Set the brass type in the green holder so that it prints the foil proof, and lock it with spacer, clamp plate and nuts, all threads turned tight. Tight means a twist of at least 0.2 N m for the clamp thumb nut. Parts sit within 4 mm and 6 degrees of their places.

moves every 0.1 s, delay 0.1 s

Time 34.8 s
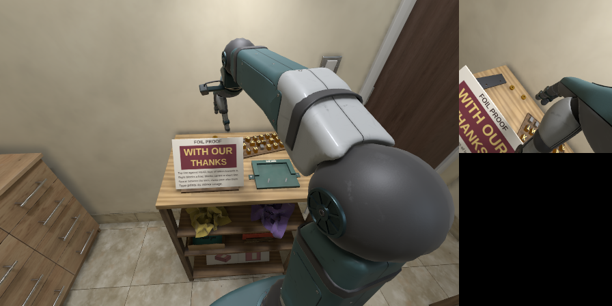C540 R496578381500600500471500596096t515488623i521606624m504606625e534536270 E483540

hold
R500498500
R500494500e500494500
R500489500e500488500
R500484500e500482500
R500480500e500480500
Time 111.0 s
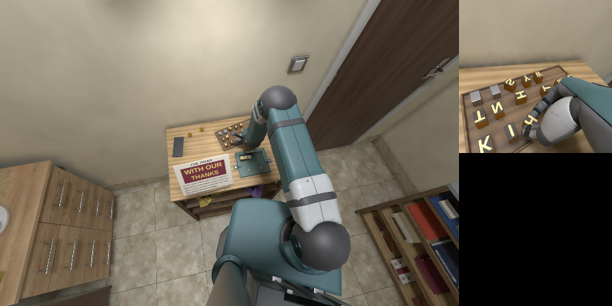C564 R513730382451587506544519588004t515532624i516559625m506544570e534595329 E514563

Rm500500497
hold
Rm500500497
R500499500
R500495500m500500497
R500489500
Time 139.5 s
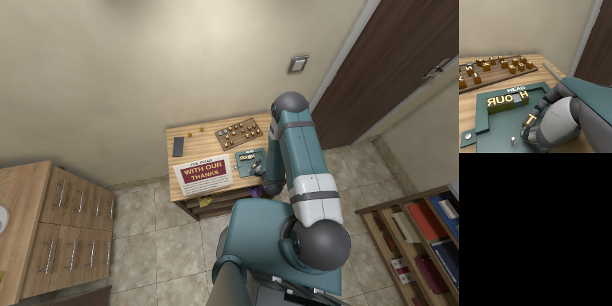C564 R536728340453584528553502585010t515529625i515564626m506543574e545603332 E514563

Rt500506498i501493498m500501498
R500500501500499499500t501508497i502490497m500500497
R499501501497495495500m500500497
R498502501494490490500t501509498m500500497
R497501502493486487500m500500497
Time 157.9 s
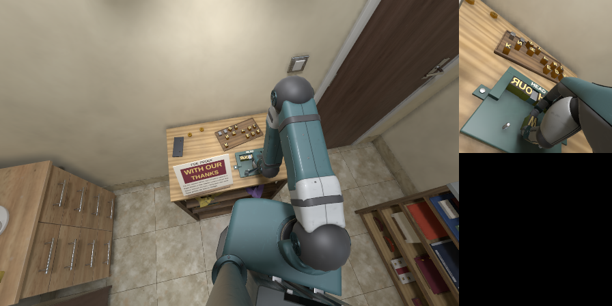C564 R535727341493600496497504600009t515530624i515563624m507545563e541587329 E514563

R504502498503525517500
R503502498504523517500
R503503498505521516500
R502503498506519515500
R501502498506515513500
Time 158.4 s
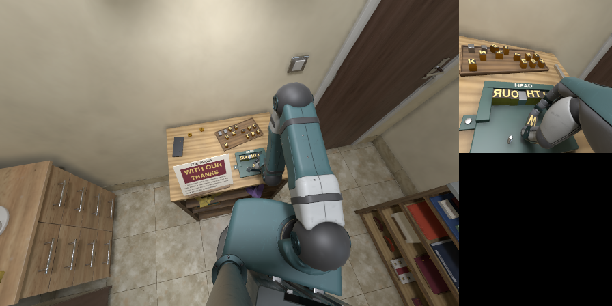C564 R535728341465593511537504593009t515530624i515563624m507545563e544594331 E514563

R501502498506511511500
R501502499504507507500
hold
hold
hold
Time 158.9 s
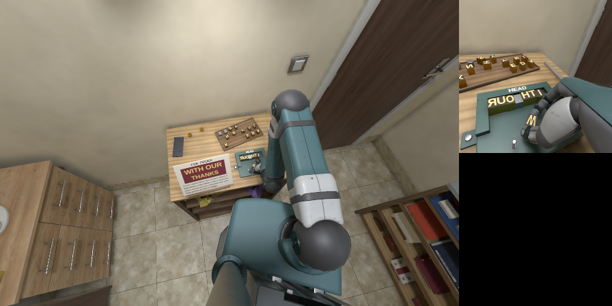C564 R535728341453585525552504585009t515530624i515563624m507545563e545601332 E514563

Rt500504499i500497500
R500500500t499500500i500500501
R500499500t500498500i500502500
R500499501500499499500t500496500i500504499
R500498501497494494500t500496500
R499497502494488489500i500502500
R497496502493482484500t500497500i500502501m500499505
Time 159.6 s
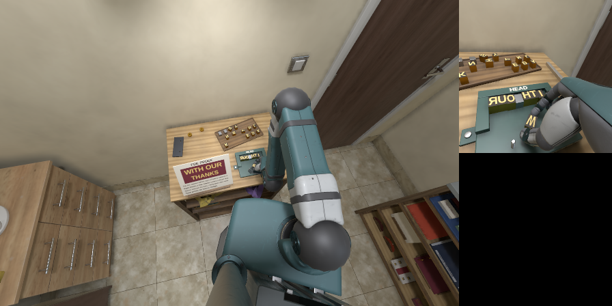C564 R535728341457588520547503588015t515526624i515567624m507545563e545599332 E514563

R497496502493477481500i500502501m500498507
R497496502494474480500m500499509
R496497501496472480500i500502500
R496498500498471480500m499501504
R496498500501471481500
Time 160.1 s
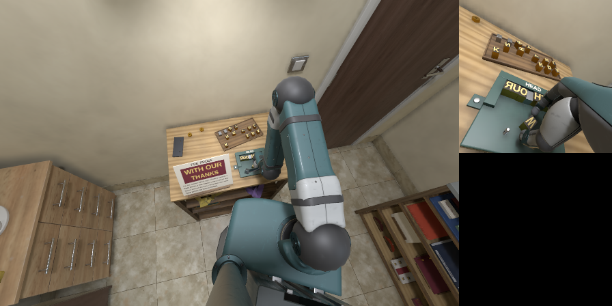C564 R535726341487599498505503600018t515524624i515570625m507543572e542588329 E514563

R496499499503471482500m500500502
R496501498504471482500
R496502497506471482500m500500501
R496503497509472482500
R497504496511473483500
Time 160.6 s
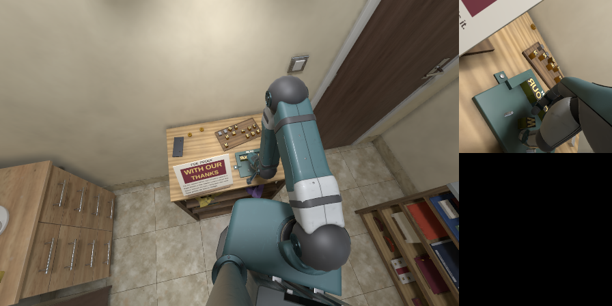C564 R534726341521597508454502589018t515524624i515571625m506543574e538586328 E514563

R498504495512475484500
R498503496512480486500
R499503497510486490500
R500502498506493495500
R500500499502497498500
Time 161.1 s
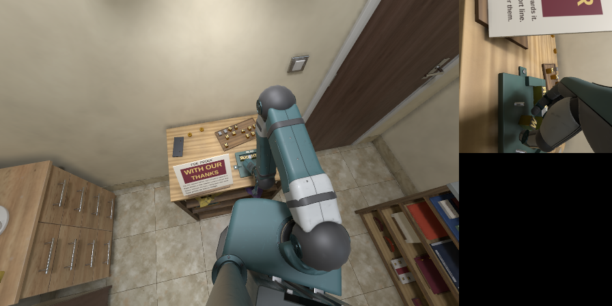C564 R534728340535586536427502568018t515524624i515571625m506544574e533595329 E514563

R500500500
hold
Rt500504500i500496500
R502500500500501500500
R503500500i500496500
Rt500503500i500495500
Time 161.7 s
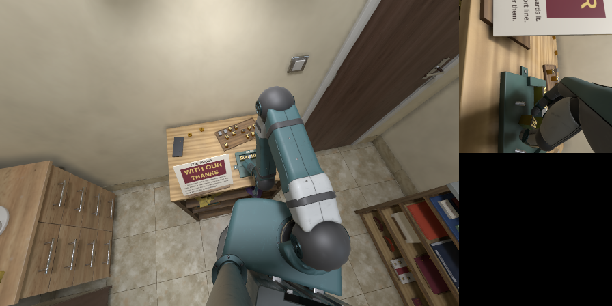C564 R534728340536585538425502567015t515526624i515568625m506544574e533596329 E514563

Rt500503500
Rt500503500i500495500
Rt500503500i500495500
Rt500503500i500495500
R500500500499502501500t500503500i500495500
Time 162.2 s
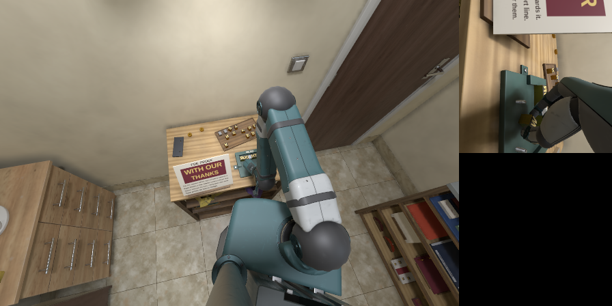C564 R535728340536585538426502567008t515530624i516562626m506544574e534596329 E514563

R501501502495507505500t500500499i500498499
R501501503491513510500t500504499i501495498m500500499
R502501503489519513500t501508498i502492497m500500497
R503500503489522515500t501509498i501492498
R503500503490523515500m500500497
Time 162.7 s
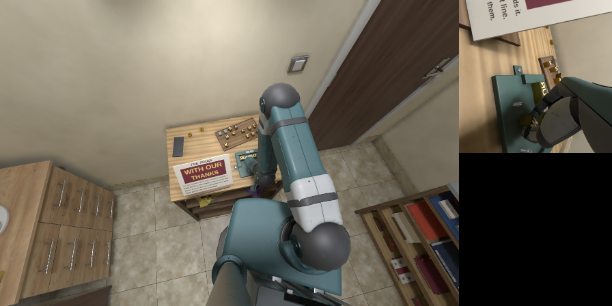C564 R535728340532591525435501576006t515531624i516559625m506544574e536592329 E514563

R502500503491524516500t502508498m500500497
R503500502493525516500m500500497
R504500502495526516500m500500497
R504501502497526516500
R504501501499525517500m500500497
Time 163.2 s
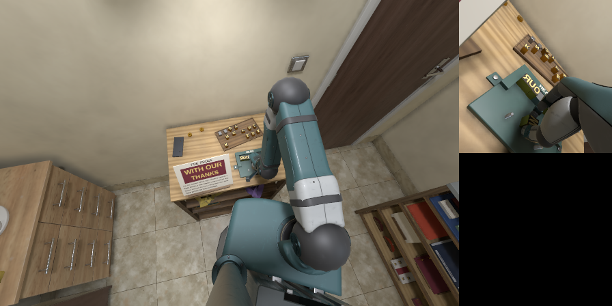C564 R535728341506600499478502598005t515532624i516559625m506544569e540588329 E514563

R504501500500525517500
R504501499501525517500
R504501499503524517500m500500497
R503502498505523517500
R503502498506520517500
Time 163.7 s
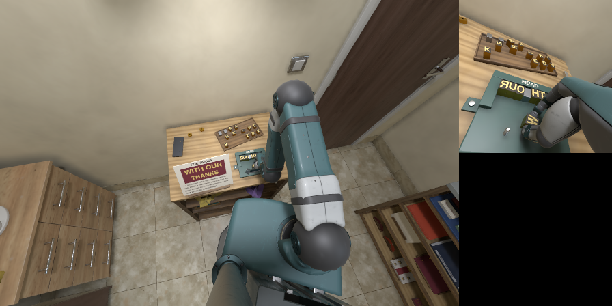C564 R536728341478597503519502598005t515532624i516559625m506544566e544592330 E514563

R502502498506518515500
R502502498506515513500
R501502499506511511500
R501501499504506506500
R500500500502502502500
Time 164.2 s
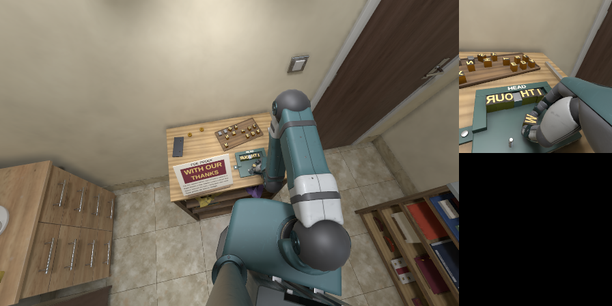C564 R536729341455586525551502586005t515532624i516559625m506544564e545602332 E514563

hold
hold
Rt501506498i501495498m500501499
Rt500502500i500498500m500501500
R500499500t500499500i500501500m500499500
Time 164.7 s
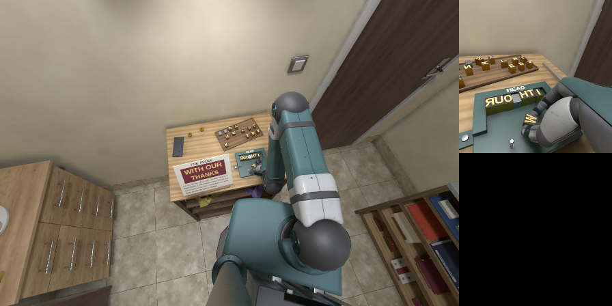C564 R536729341454584527553502585005t515532624i516559625m506544563e546603332 E514563

R500498500499499499500t500497500i500503500m500499501
R499498501497494494500t500495500i500505500
R498497502494488489500t500490500i499511500m500501504
R497496502492482483500t500494500i499509500m500500504
R497495502492477480500m500499508
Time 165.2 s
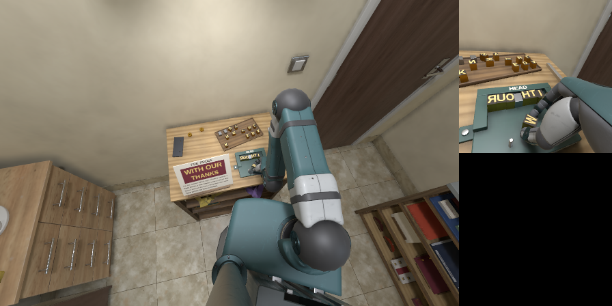C564 R536728341459589520545501589013t515526624i516564626m506544564e545599332 E514563

R497495502494473479500m500499506
R496496502496472479500m500500505
R495497501498471480500m500500502
R495498500500470480500m500500502
R496499499502470480500
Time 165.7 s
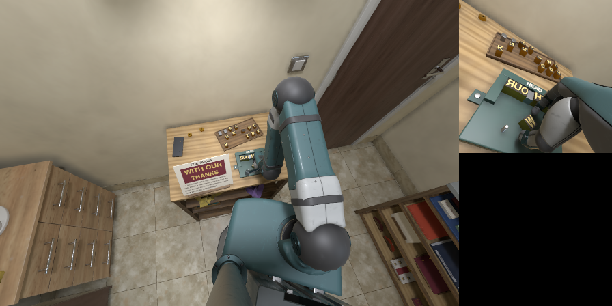C564 R535727341492600499499501600019t515523624i515571625m507543573e542587329 E514563

R496500498505470481500
R496502497507471481500
R496503496509471481500
R496503495511472482500
R497503495513475483500
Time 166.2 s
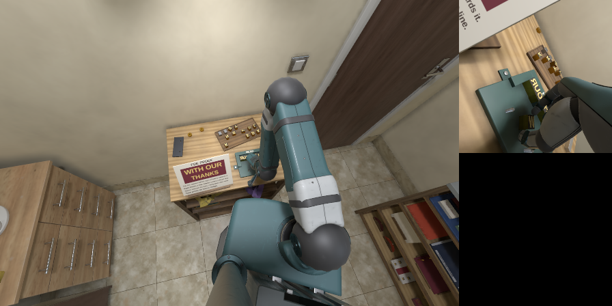C564 R535727341522597511452501588019t515523624i515571625m507543574e537588328 E514563

R498504496513480486500
R499503497511486490500
R500501498506492494500
hold
R500500500
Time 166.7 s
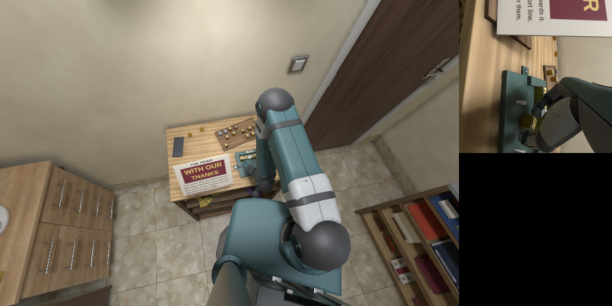C564 R534728340537583541423502564019t515523624i515571625m507543574e533597329 E514563

hold
Rt500504500i500495500
hold
Ri500495500
Rt500503500i501494500
Rt500503500i501494500
